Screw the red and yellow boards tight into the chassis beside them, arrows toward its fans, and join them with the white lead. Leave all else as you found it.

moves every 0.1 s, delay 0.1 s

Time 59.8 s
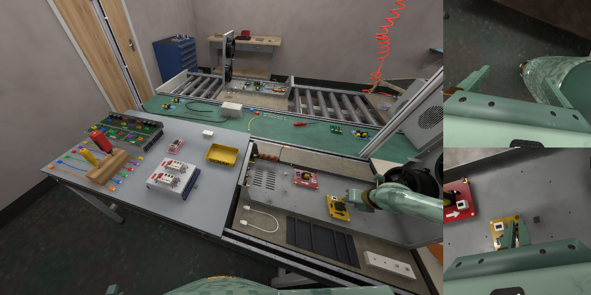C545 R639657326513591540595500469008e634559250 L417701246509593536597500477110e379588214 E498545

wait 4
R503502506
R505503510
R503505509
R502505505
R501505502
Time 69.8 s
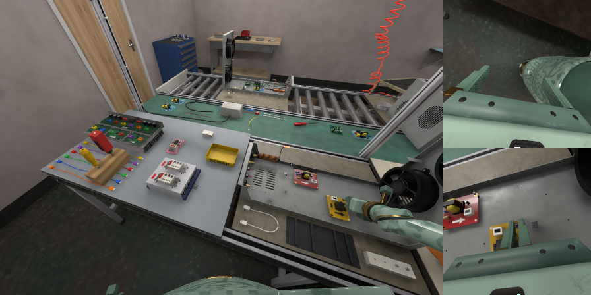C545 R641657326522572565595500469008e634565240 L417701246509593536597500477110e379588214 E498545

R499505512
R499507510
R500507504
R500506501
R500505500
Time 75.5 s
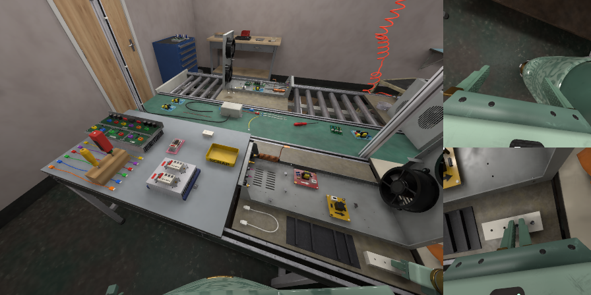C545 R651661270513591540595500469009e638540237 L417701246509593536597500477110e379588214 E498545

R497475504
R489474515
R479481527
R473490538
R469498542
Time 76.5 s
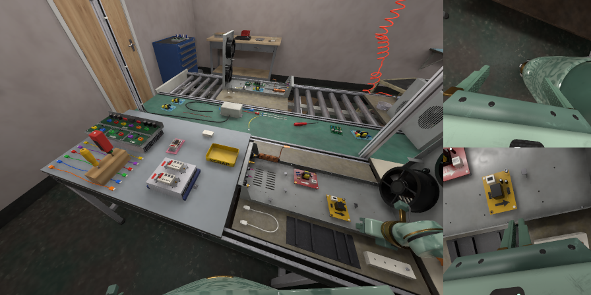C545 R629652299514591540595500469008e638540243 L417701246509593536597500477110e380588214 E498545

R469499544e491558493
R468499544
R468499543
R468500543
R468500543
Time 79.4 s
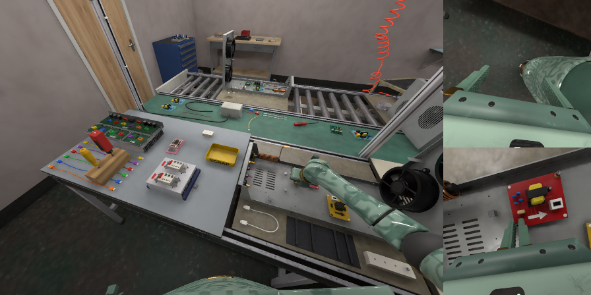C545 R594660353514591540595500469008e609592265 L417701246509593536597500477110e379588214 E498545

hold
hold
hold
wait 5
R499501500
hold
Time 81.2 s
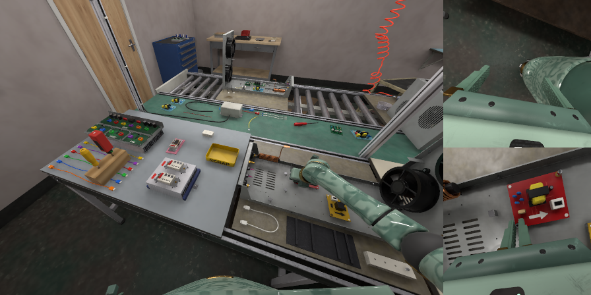C545 R594661353513591540595500469008e609592265 L417701246509593536597500477110e379588214 E498545

hold
hold
hold
R500499500500500500510
hold
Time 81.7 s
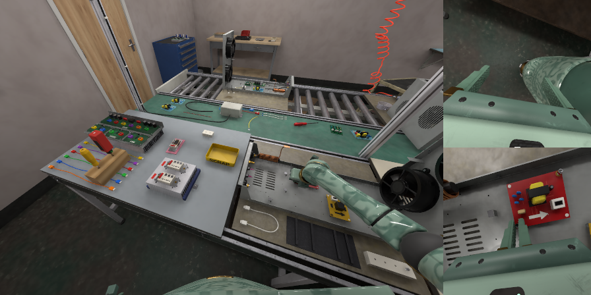C545 R594661353513591540595500469013e608593265 L417701246509593536597500477110e379588214 E498545

hold
R500500499
hold
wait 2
R501484498
R505471494
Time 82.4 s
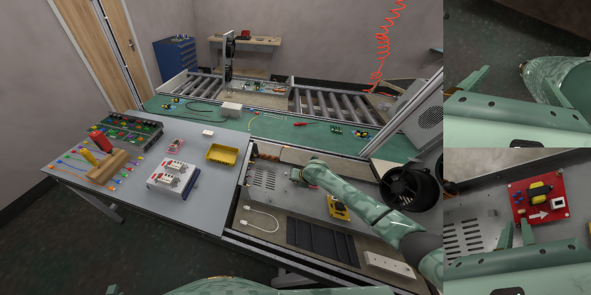C545 R594661353513591540595500469018e609593265 L417701246509593536597500477110e379588214 E498545

R516475479e523486480
R526487465
R532494457
R534498455
R534500455
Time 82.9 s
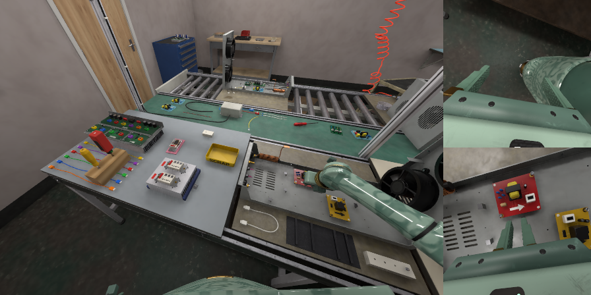C545 R603652340513591540595500468018e622584253 L417701246509593536597500477110e380588214 E498545

R534500455
R534500455
R534500455
R533500456
R533500456
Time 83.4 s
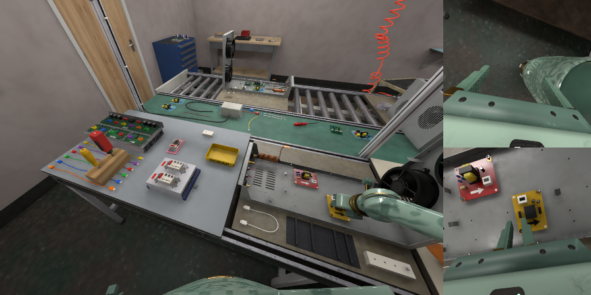C545 R624652313513590540595500469018e637552239 L417701246509593536597500477110e379588214 E498545

R532500456
R533500455
R534499455
R534498455
R533499455
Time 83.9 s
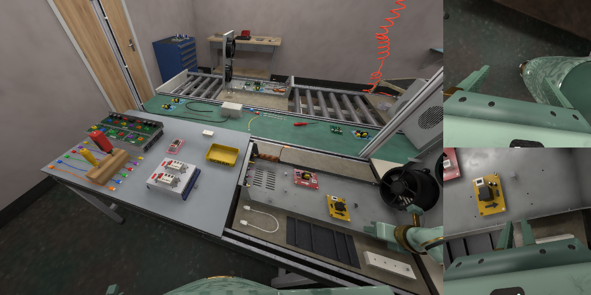C545 R640651291513591540595500469018e638534243 L417701246509593536597500477110e380588214 E498545

R533501456
R530504458
R527507462
R516509476
R506510490
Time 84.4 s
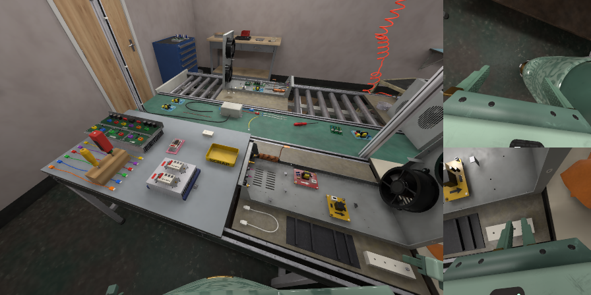C545 R656652269513591540595500469018e638532233 L417701246509593536597500477110e380588214 E498545

R501507499
hold
hold
hold
hold
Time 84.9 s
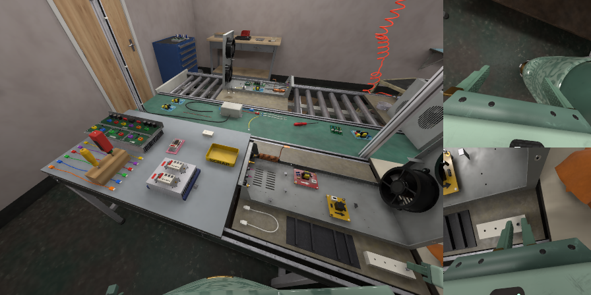C545 R658655267513591540595500469018e638535233 L417701246509593536597500477110e379588214 E498545

R499508500
R499516500
R500516500
R501510500
R500504499
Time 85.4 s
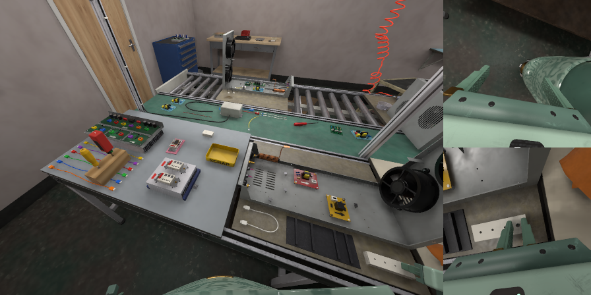C545 R658661267513591540595500469018e638540235 L417701246509593536597500477110e379588214 E498545

hold
R500500500
hold
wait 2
R500499500500500500491
hold
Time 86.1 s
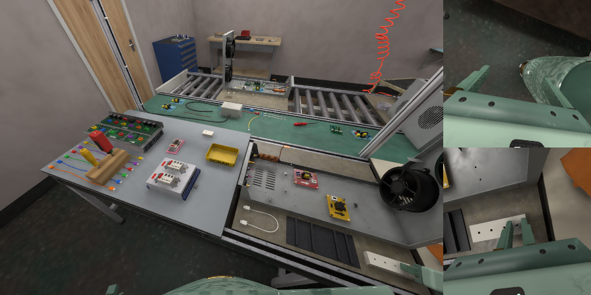C545 R658661267513591540595500469018e638541235 L417701246509593536597500477110e380588214 E498545

hold
hold
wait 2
R499488500500500500495
R497476503
R488475512
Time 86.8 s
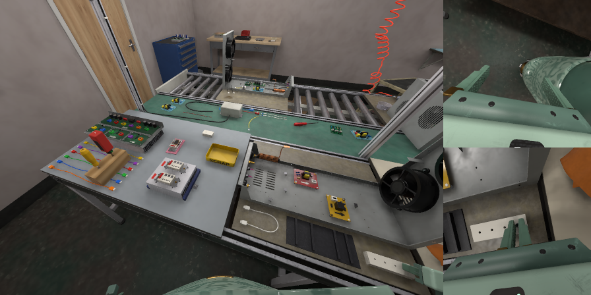C545 R658658267513591540595500469008e638536233 L417701246509593536597500477110e379588214 E498545

R477481523
R470490531
R465497535
R464501536
R463501536
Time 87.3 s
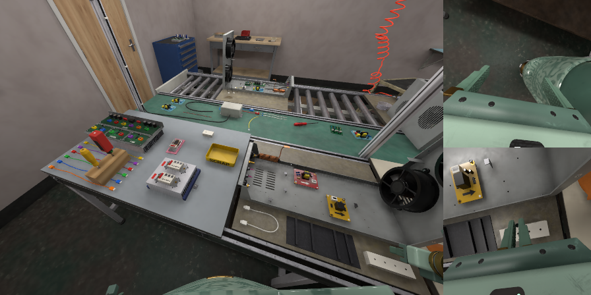C545 R646651280513591540595500469008e638532238 L417701246509593536597500477110e380588214 E498545

R464500536501500500500
R464500536
R464500536
R466501535
R471506529
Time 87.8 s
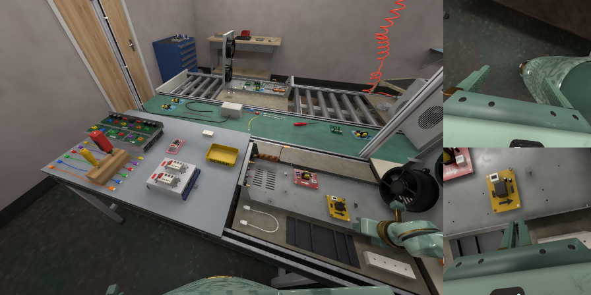C545 R626652299514591540595500469008e638542241 L417701246509593536597500477110e380588214 E498545

R478512522
R489513512
R497510504500500500500
R500505500
hold
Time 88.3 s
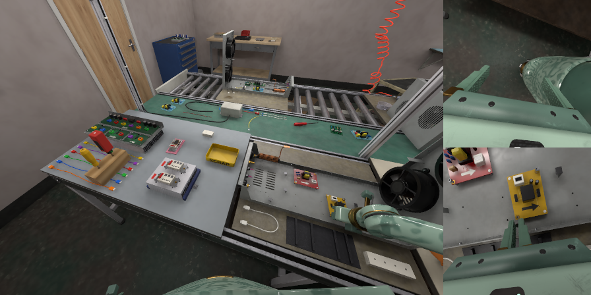C545 R617658309513591540595500469008e635559240 L417701246509593536597500477110e379588214 E498545

R500500499
hold
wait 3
R502500505
R504501510
R503503510
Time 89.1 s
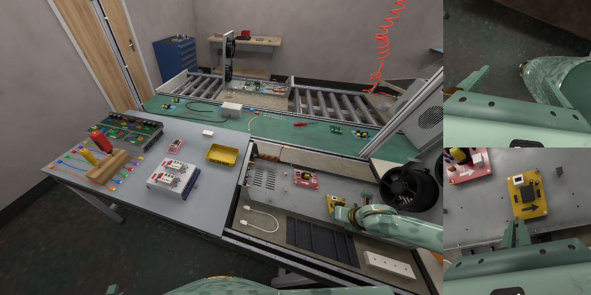C545 R617658310513591540595500469008e635559240 L417701246509593536597500477110e380588214 E498545

R503504507
R501504504
R500503501
R500501500
hold
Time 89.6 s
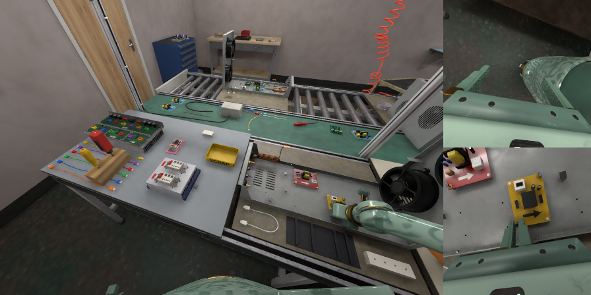C545 R618660313513591540595500469008e634563241 L417701246509593536597500477110e380588214 E498545

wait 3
R501501499
R501502499
R500502499
R500502500
R500502500
hold
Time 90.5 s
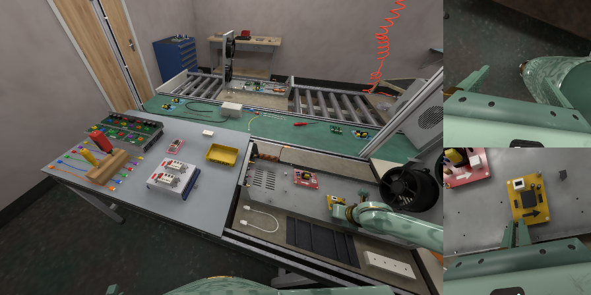C545 R618661312513591540595500469008e634564241 L417701246509593536597500477110e380588214 E498545

hold
R500500500
hold
hold
R500501500
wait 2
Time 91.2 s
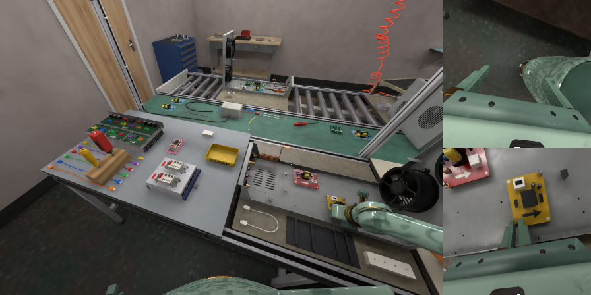C545 R618662312513591540595500469008e634564241 L417701246509593536597500477110e380588214 E498545

hold
hold
R501500500500500500510
hold
hold
hold
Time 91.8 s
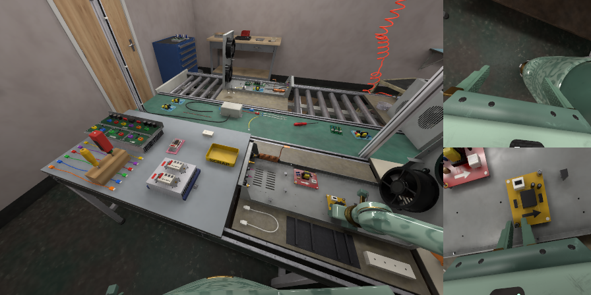C545 R619662312513591540595500469018e634564241 L417701246509593536597500477110e379588214 E498545

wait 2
R499484500500500500540
R497468500500501501540
R490459503499505502534
R480459508499510505500
R469464514498515509500
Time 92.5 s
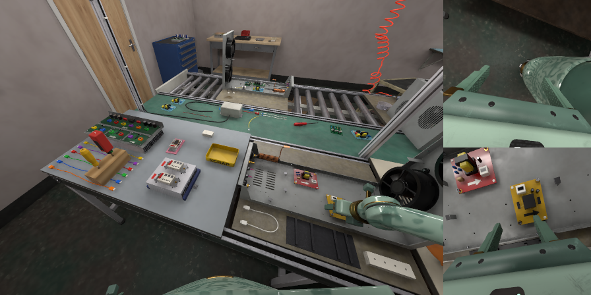C545 R617651313513591539594501466066e636555241 L417701246509593536597500477110e380588214 E498545

R460470517497520511500
R455472519497522513500
R454473519498522513500
R455474519498523512500
R455473520497523512500
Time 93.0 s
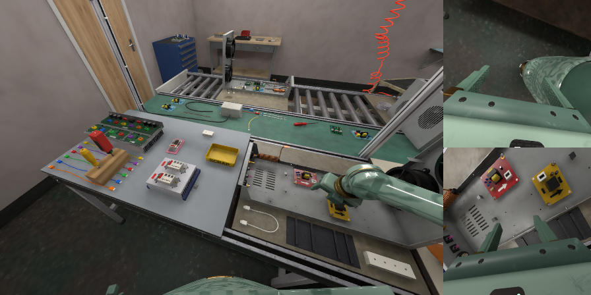C545 R596634322507594532574517435066e633564247 L417701246509593536597500477110e380588214 E498545

R454473520497523513500
R455474520497523512500
R455474520497523511500
R455474519496523511500
R455473519494524510500
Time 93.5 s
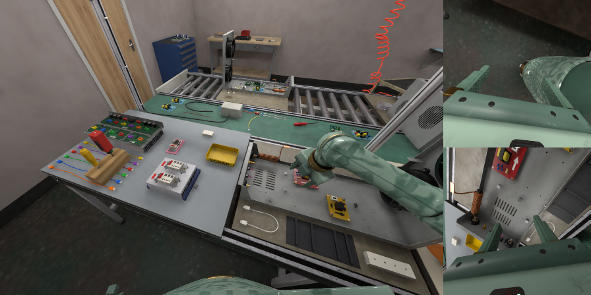C545 R571619333498597526534525410066e621577266 L417701246509593536597500477110e380588214 E498545

R455473519493524509500
R454473519494524509500
R454473519494525510500
R454473519493525510500
R455474519493524509500
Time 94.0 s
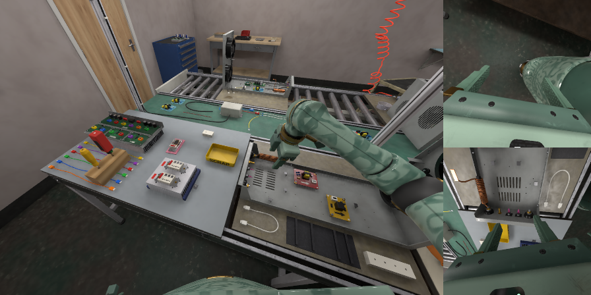C545 R546605344491598517487516402066e604572289 L417701246509593536597500477110e380588214 E498545

R456474519494523509500e465484528
R460476517495521508500e467486522
R471482512496515506500
R484490506498508504500
R493496502500504502500
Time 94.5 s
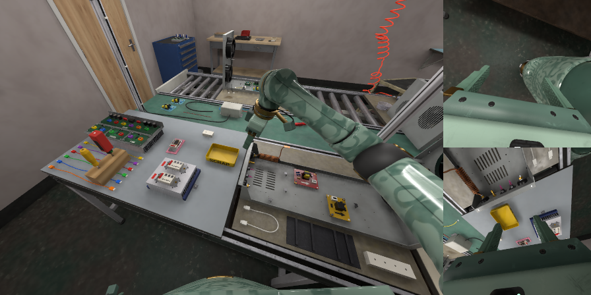C545 R525592353483598512449501414066e587563303 L417702246509593536597500477110e380588214 E498545

hold
hold
hold
R501500500 B501502501
B503507502
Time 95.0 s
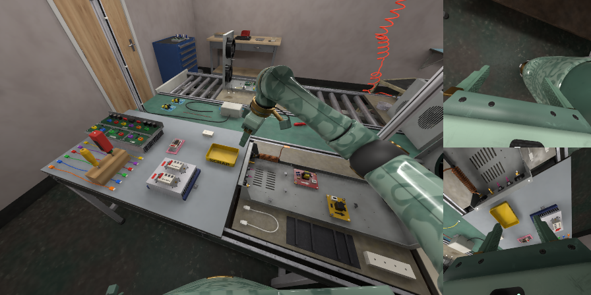C545 R523591354481597512446500416066e586563304 L417701246509593536597500477110e380588214 E498545

B505514504
B508522506
B511530509
B513537511
B515544513
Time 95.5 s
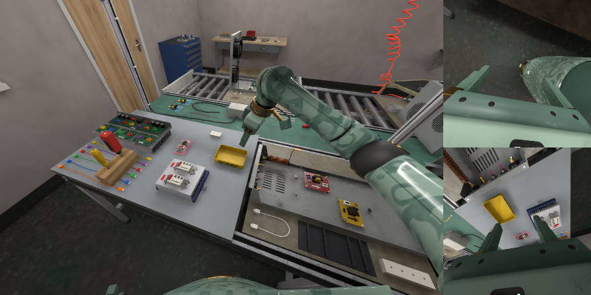C545 R523591354481597512446500416066e588563303 L417701246509593536597500477110e381588214 E498545

B517549515
B519554516
B521559517
B522562518
B523565520
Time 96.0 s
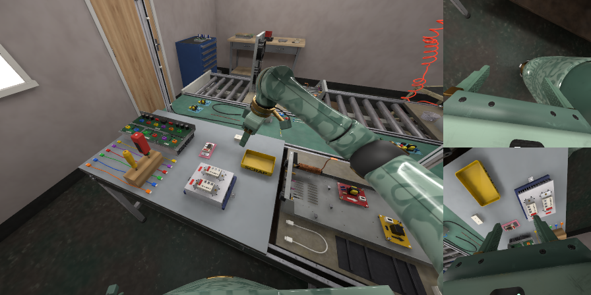C545 R523591354481597512446500416066e590563302 L417701246509593536597500477110e383588214 E498545

B523566520
B523567520
B524568520
B523566520
B522564519
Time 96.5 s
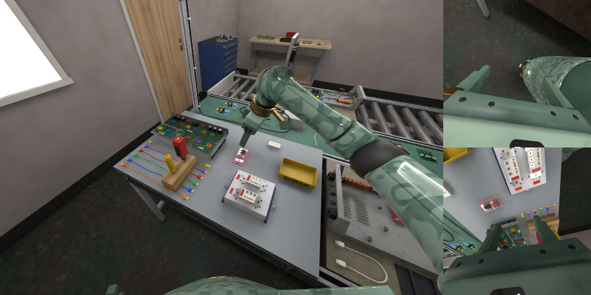C545 R523591354481597512446500416066e590563302 L417701246509593536597500477110e383588214 E498545

B521561518
B521558517
B519552516
B517547514
B515542513
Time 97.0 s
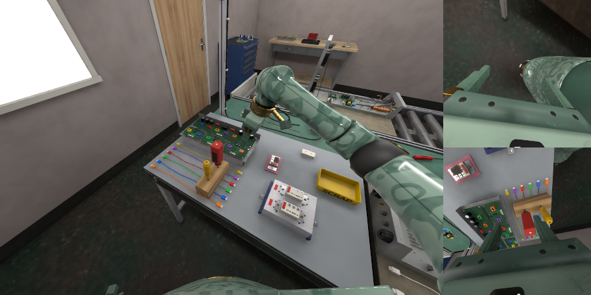C545 R523591354482598512446501416066e589563302 L417702246509593536597500477110e383588214 E498545

B512535511
B510528508
B507520506
B505513504
hold
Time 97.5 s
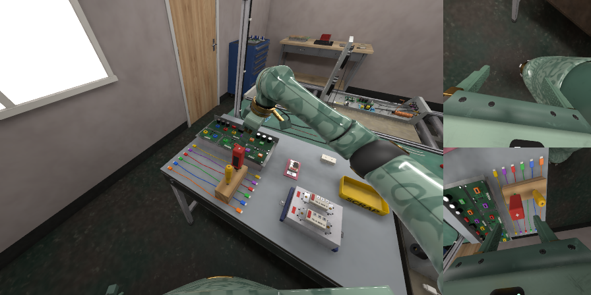C545 R523591354482598512446501416066e587563303 L417702246509593536597500477110e381588214 E498545

hold
hold
hold
hold
hold
